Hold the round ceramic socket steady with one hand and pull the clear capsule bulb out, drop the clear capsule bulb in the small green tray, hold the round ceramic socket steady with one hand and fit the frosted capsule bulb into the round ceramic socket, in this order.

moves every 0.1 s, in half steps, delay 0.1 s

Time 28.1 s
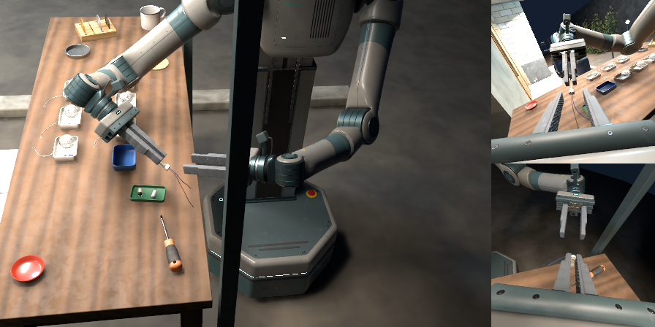C542 R459740514579551465468486406011e415741614 L474739510406521526530516594044e594736556

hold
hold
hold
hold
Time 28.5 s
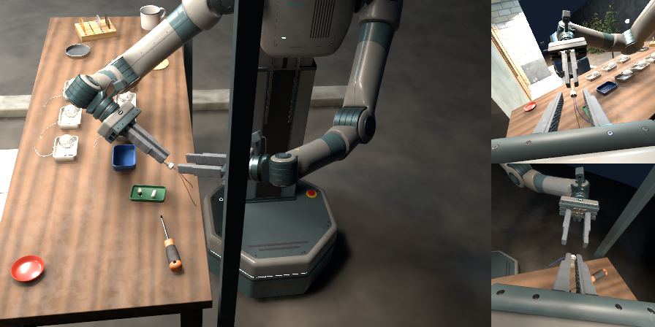C542 R461740514580550467471485406011e416741613 L472740510406522526530516594044e591736557

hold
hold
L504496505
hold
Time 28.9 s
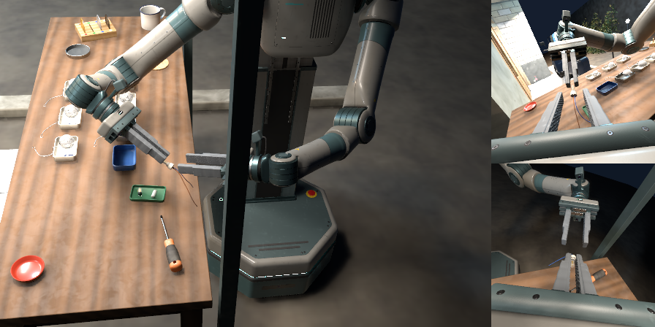C542 R460740514580550467471485406011e415741613 L472740510406522526530516594044e591736557

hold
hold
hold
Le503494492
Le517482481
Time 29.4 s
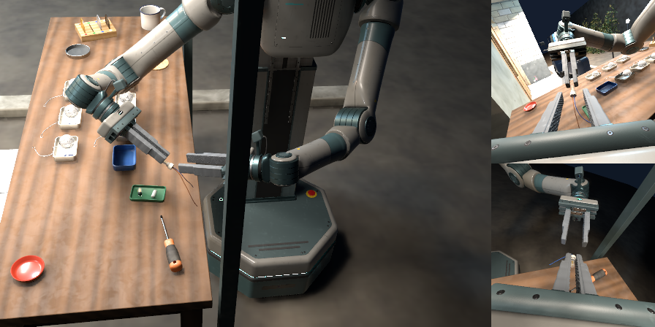C542 R460740514580550467471485406011e415741613 L472740511406522526530516594044e592736557

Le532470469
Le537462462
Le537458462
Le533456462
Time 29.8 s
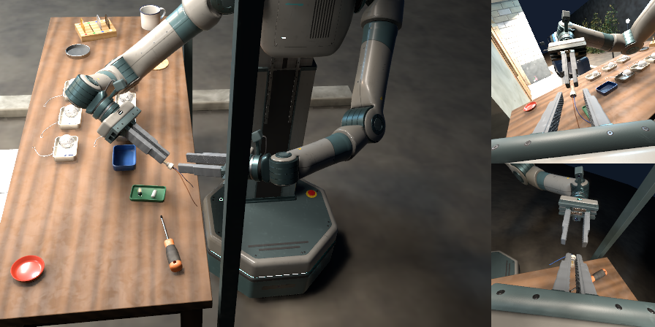C542 R461740514580550467471485406011e415741613 L472740511406522526530516594044e596733553

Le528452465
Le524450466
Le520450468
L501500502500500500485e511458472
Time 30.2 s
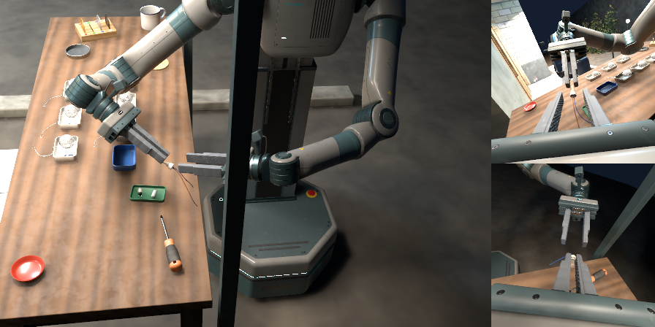C542 R460740514580550467471485406011e415741613 L472740511406522526530516594044e602725547

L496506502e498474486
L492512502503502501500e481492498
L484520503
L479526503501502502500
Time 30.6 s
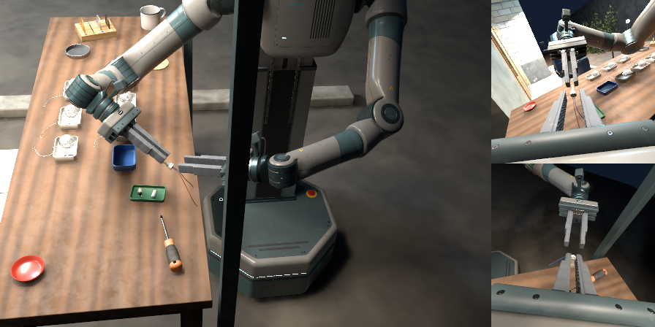C542 R461740514580551467471485406011e415741613 L471741510406521526530515594029e604720544

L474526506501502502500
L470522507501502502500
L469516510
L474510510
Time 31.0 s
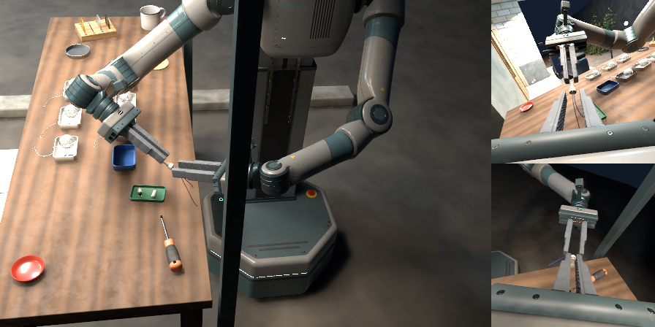C542 R460740514580551467471485406011e415741613 L467746511406520528531515594029e597722545

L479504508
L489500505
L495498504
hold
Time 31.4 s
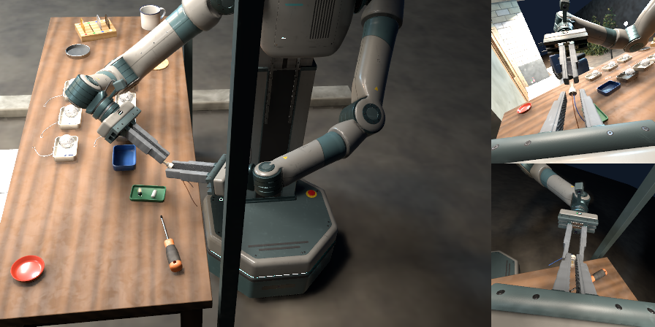C542 R460740514580551467471485406011e415741613 L463747512406520528531514594029e592722546

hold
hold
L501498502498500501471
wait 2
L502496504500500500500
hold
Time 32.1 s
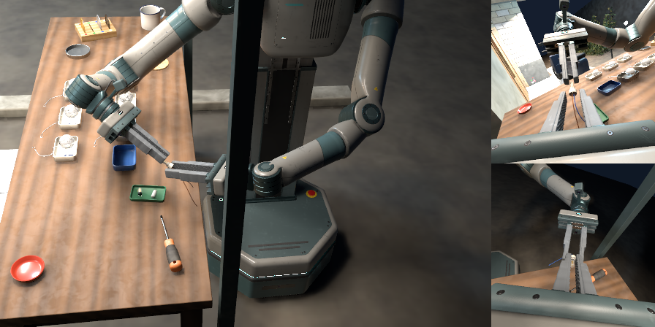C542 R460740514580550467471485406011e415741613 L463747512406520528531515594029e592722547

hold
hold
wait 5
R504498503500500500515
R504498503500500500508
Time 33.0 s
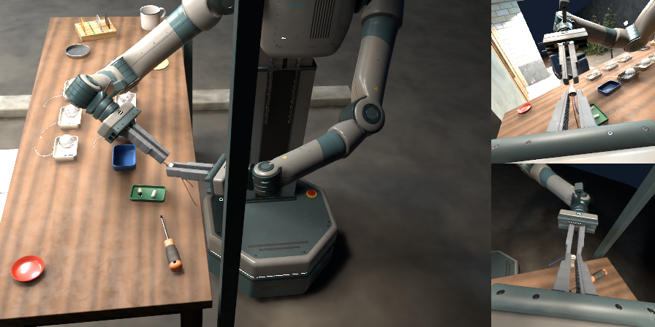C542 R460740514580550467471485406011e415741613 L463747512406520528531515594016e592722546

hold
hold
R501498502500500504500
R503500501502502510500
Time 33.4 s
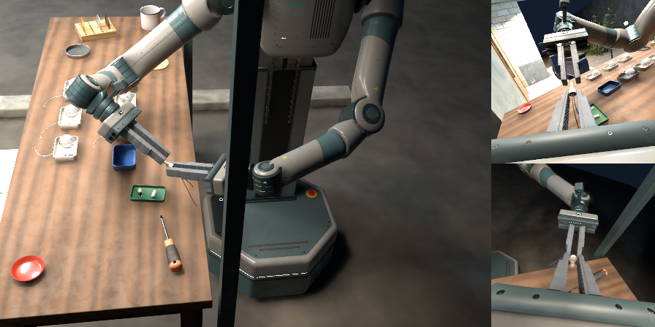C542 R461740514580550467471485406019e415741613 L463747512406520528531515594016e592722546

R503500501504504518500
R504502500508506525500
R504504500508508531500
R504504500510508535500
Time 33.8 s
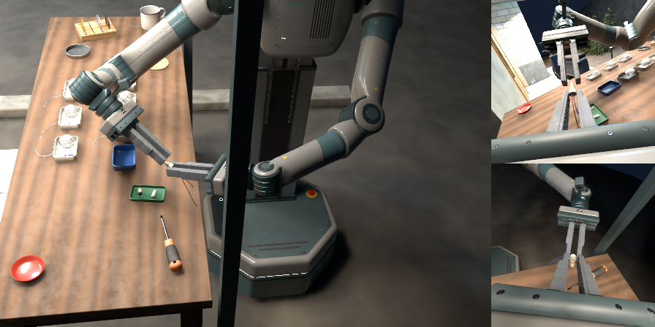C542 R461741514575558467470485406019e413738613 L463747512406520528531515594016e592722546

R504504500510508535500
R503504501510508535500
R503504501510506531500
R503502501508506525500
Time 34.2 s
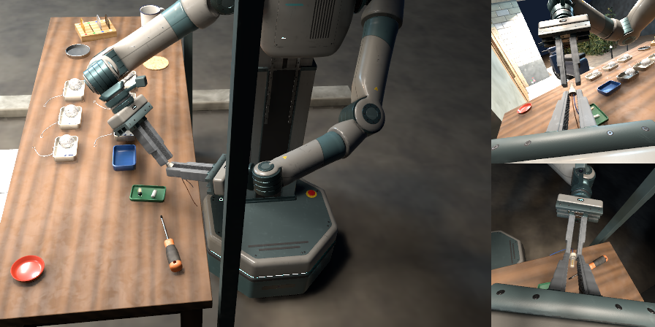C542 R461742513560573468469485406019e407731609 L463747512406520528531515594016e592722547

R501500502506504517500
R502498504502502510500
hold
hold
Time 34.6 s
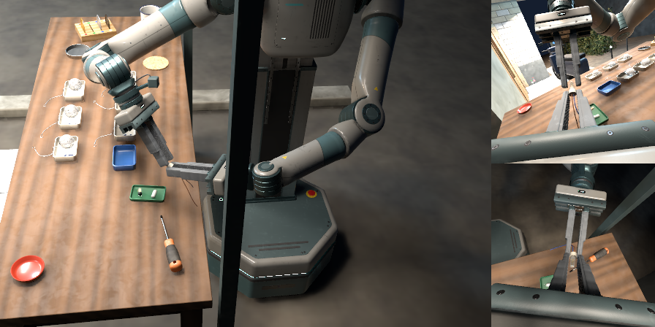C542 R461742513550581470468485406019e404725606 L463747512406520528531515594016e592722546

hold
hold
hold
R504498503
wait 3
R504498503500500500482
hold
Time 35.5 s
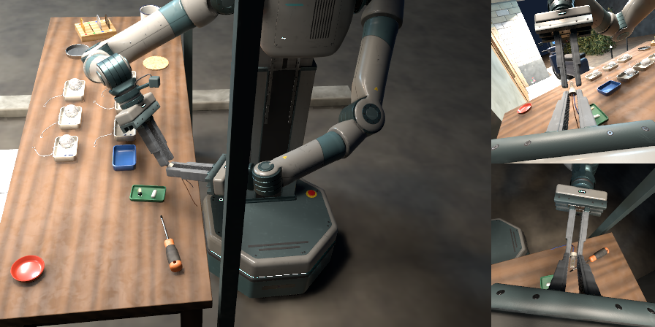C542 R462742513550581470468485406019e404725606 L463747512406520528531515594016e592722546

R504496503
hold
hold
hold
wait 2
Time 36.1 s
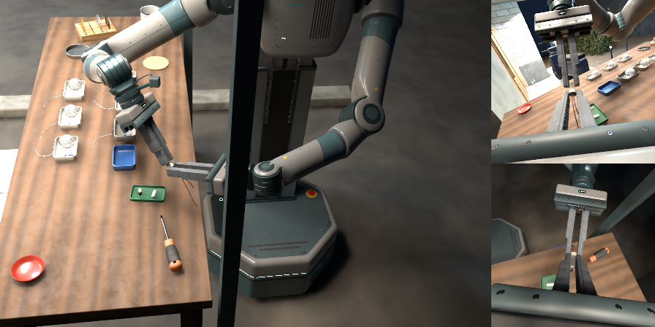C542 R462742513549582470468485406011e404724606 L463747512406520528531515594016e592722546

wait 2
R499496503
R497496504
R495496504
R494494505
R490494507
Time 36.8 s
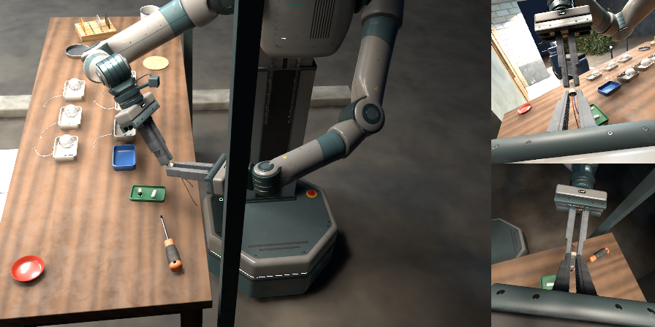C542 R461742513550581470468485406011e404725606 L463747512406520528531515594016e592722547

R488492508
R486492509
R485490510
R481488511
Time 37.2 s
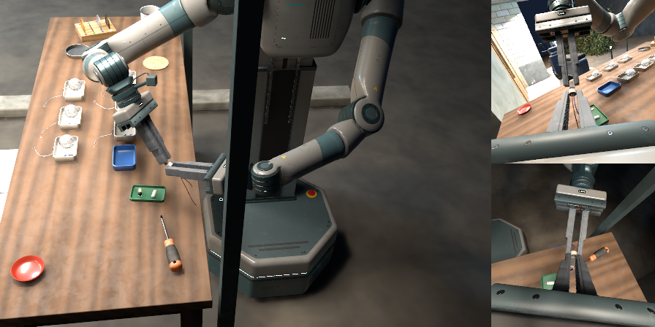C542 R460742514550581470468485406011e403725607 L462747512406520528531515594016e592722547

R478488510
R467488515500502500500
R459490522499508498500
R457502525497520495500
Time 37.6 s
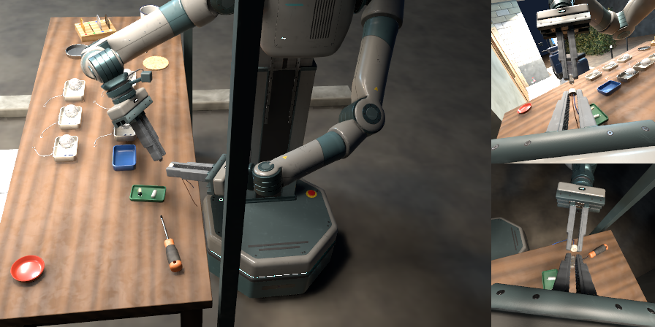C542 R456740515550581470468485407011e403724609 L463747512406520528531515594016e592722546

R460518528495532489500
R468530526493540486500 L503494501505498502500
R472536524493544486500 L505490497515496504500
R475536523493544486500 L506484495528494507500
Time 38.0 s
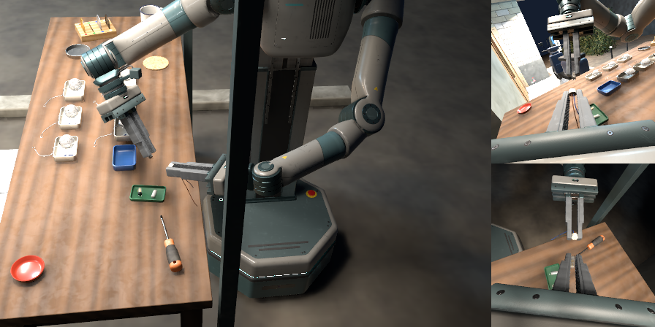C542 R449742520549578460453485413011e407732620 L463747512406520528531515594016e592722547

R477538522493544486500 L509480491537492509500
R477536522493544486500 L509478491543490511500
R475536523493544486500e584566569 L509476491545488512500
R475536523493544486500e588562564 L510474489545488512500
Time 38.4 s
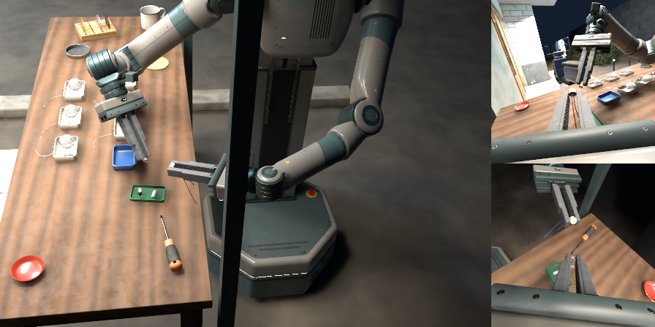C542 R444749523543572445432487428011e418743633 L464744510404511527527498596016e592725548

R475538523492546484500e594560562 L510476489545488512500
R475540521492546484500 L510476489545488512500
R475540521493546486500 L510476489545488512500
R475544521493544486500 L509476487545488512500
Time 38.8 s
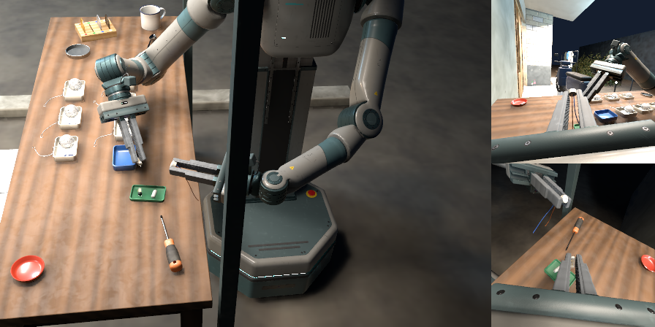C542 R440755527533566432414491449011e433753644 L465741508402498521521474594016e593729551

R474548519493544486500 L511476486545490512500
R477562511494540487500 L511476486545490512500
R481572502495534489500 L509478487543490511500
R492570493 L508482489536490510500
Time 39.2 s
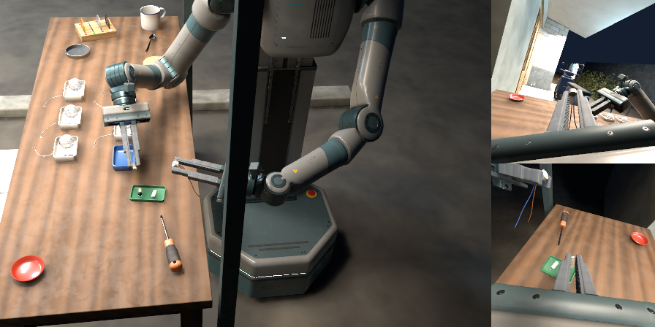C542 R435764529520560423404498473011e450761652 L467737505402487513518451585016e595733554

R499556489498510496500 L507486492526492508500
R503532492 L506490495515496504500
R501514497500502500500 L504494498508498503500
hold
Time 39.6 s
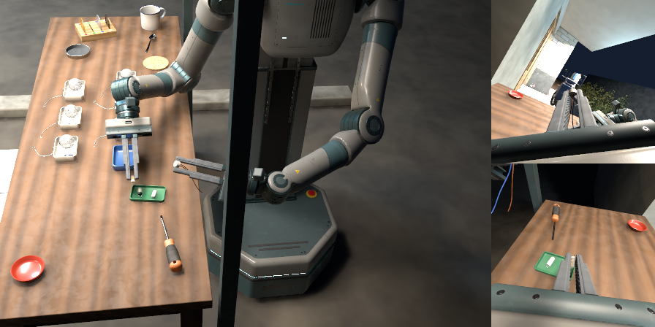C542 R434774528515559420402501482011e460764652 L468735503402481506516437576016e597737556

hold
R503496501
hold
hold
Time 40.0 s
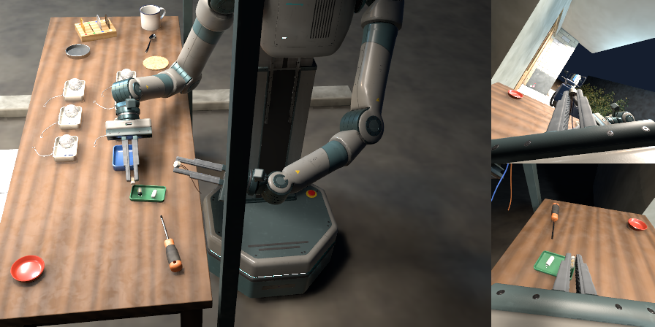C542 R434775528515559420402500482011e460765652 L468735503402481505517436575016e597737556

hold
hold
hold
hold
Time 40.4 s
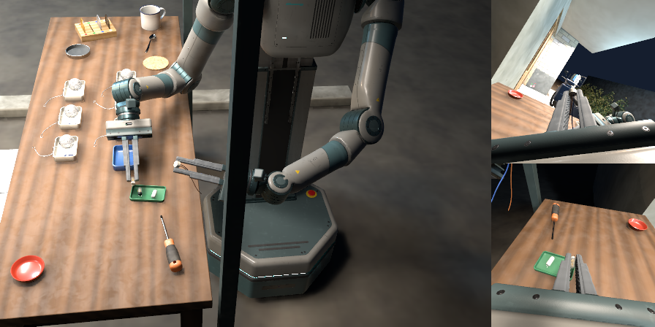C542 R434775527515559420402500482011e460765652 L468735503402481505517436575016e597737556

Re489494505
Re465478523
Re441460539
Re425448547
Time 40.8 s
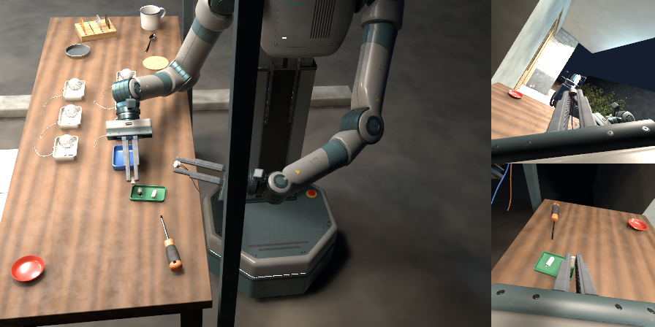C542 R434775527515559421402500482011e459764653 L468735503402481505517436575016e597737556

Re419442545
Re419440539 L502498504
hold
Re467474514
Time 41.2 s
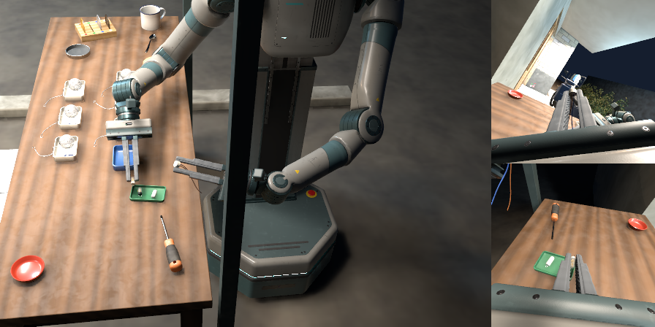C542 R434775527515559421402500482011e446755661 L468735503402481505517436575016e596737556

hold
hold
hold
R501502502498500501500
R502510499498502501500
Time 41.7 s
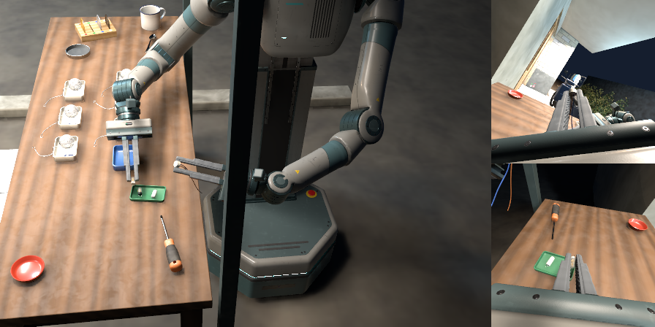C542 R434775527515559420402500482011e442751663 L468735503402481505517436575016e597737556

R505520496498504501500
R506526493498504501500
R506526493497504499500
R504524494497504499500
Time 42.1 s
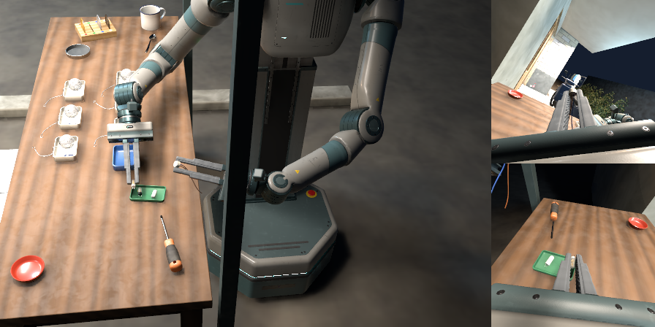C542 R435778527513558420401500484011e445753662 L468735503402481505517436575016e597737556

R503518496498504501500
R502512499
hold
hold
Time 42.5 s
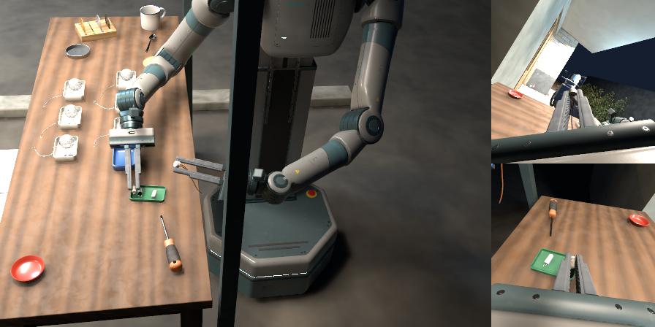C542 R435782526512557419401500486011e448755662 L468735503402481505517436575016e597737556

hold
R501498502499500498515
R503498501499500498508
hold
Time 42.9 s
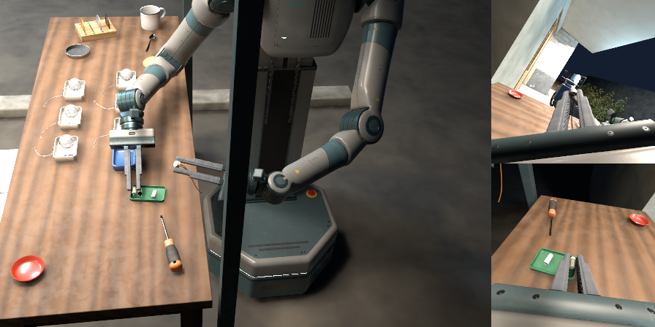C542 R435782525512557419401500486026e448755662 L468735503402481505517436575016e597737556

hold
hold
hold
R502486504501500502505
R504476503501502502500
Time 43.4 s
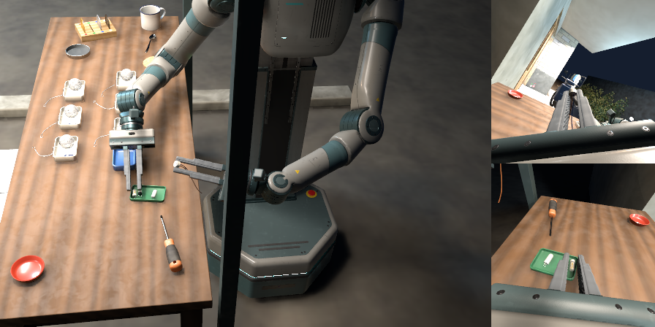C542 R435782525512557419401500486019e448755662 L468735503402481505517436575016e597737556

R516472501510508502500
R529476500520516500500
R539482497527522501500
R543490497531526501500
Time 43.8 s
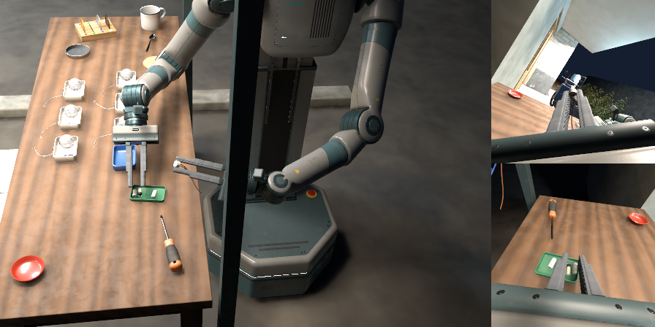C542 R438778525508562422400501491024e449757659 L468735503402481505517436575016e597737556

R544496499534526502500
R542502500533526500500
R538512500531524501500
R534524502527522501500
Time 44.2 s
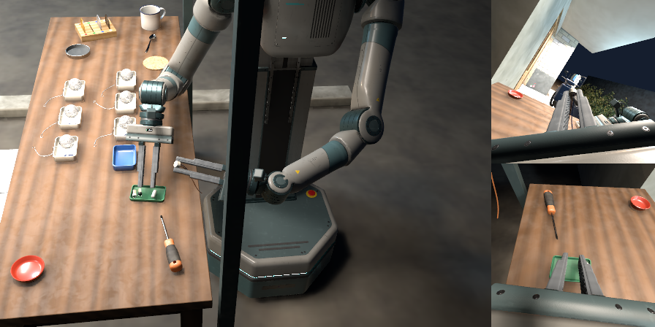C542 R445778525496576435400501506024e454764646 L468735503402481505517436575016e597737556

R523532502
R512534503
R504528503
R502520504
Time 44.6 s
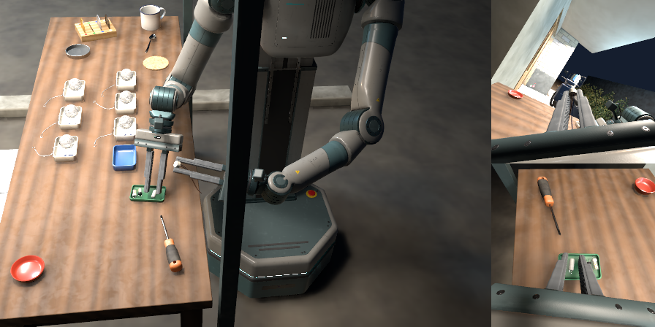C542 R448784524491582443401499514024e458767638 L468735503402481505517436575016e597737556

R501510502500500500500
hold
hold
hold
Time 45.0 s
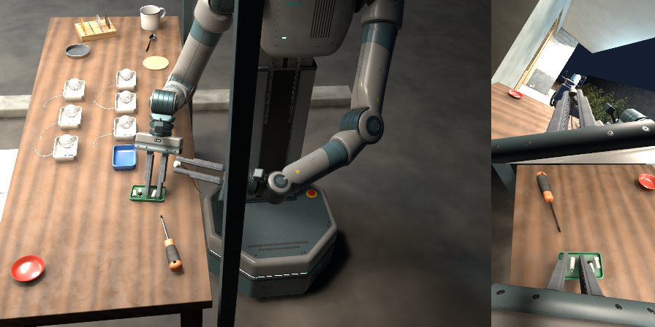C542 R448786525492582443401500514024e459767639 L468735503402481505517436575016e597737556

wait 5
R501496502500500500476
R503496501
hold
hold
